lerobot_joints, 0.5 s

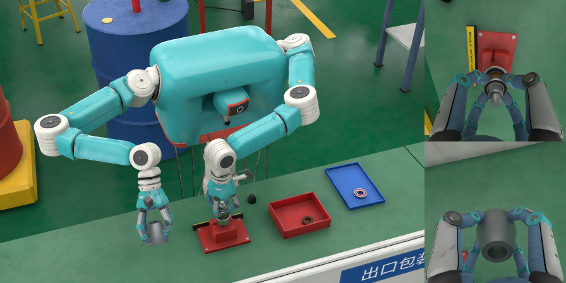R joints 60 79 -53 121 -120 76 28, 505 -350 218, 58 -9 -81, -71 -53 -45, 52, tips 0 -31 122, 32 0 122, 0 34 123, -32 0 123. L joints 98 0 -84 64 -83 79 129, 398 -130 131, 1 -1 -100, 68 74 0, 29, tips 0 22 122, 21 0 122, 0 -21 122, -22 0 122. Torso joints 500. Base. Camera 1435 -474 1304, -73 23 -64, 32 95 -4
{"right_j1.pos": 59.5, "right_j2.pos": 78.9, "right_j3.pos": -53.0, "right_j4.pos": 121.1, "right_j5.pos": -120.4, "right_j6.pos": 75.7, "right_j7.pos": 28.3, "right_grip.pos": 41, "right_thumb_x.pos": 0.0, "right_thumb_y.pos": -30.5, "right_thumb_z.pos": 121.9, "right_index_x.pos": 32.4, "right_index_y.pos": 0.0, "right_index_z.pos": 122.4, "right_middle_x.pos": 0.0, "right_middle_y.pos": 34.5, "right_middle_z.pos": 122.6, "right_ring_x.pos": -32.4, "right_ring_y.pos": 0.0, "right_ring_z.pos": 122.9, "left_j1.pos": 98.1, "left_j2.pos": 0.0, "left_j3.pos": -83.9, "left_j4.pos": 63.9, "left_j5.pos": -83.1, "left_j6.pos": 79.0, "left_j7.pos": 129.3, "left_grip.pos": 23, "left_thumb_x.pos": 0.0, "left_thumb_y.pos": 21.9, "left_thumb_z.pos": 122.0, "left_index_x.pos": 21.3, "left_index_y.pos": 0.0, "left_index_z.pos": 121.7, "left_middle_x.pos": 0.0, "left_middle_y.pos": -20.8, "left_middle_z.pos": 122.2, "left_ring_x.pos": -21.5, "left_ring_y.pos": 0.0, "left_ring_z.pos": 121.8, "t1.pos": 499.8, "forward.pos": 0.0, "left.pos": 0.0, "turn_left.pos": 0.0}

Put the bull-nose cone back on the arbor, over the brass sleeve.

{"right_j1.pos": 59.6, "right_j2.pos": 78.8, "right_j3.pos": -53.0, "right_j4.pos": 120.7, "right_j5.pos": -120.2, "right_j6.pos": 75.7, "right_j7.pos": 28.0, "right_grip.pos": 29, "right_thumb_x.pos": 0.0, "right_thumb_y.pos": -2.5, "right_thumb_z.pos": 108.9, "right_index_x.pos": -12.6, "right_index_y.pos": 6.0, "right_index_z.pos": 92.4, "right_middle_x.pos": 0.0, "right_middle_y.pos": -12.5, "right_middle_z.pos": 90.6, "right_ring_x.pos": 12.6, "right_ring_y.pos": 6.0, "right_ring_z.pos": 91.8, "left_j1.pos": 96.7, "left_j2.pos": -1.1, "left_j3.pos": -85.0, "left_j4.pos": 62.6, "left_j5.pos": -83.7, "left_j6.pos": 78.1, "left_j7.pos": 128.6, "left_grip.pos": 12, "left_thumb_x.pos": 0.0, "left_thumb_y.pos": -4.1, "left_thumb_z.pos": 106.8, "left_index_x.pos": -13.7, "left_index_y.pos": 0.0, "left_index_z.pos": 97.4, "left_middle_x.pos": 0.0, "left_middle_y.pos": 16.2, "left_middle_z.pos": 96.1, "left_ring_x.pos": 14.5, "left_ring_y.pos": 0.0, "left_ring_z.pos": 97.6, "t1.pos": 499.2, "forward.pos": 0.0, "left.pos": 0.0, "turn_left.pos": 0.0}
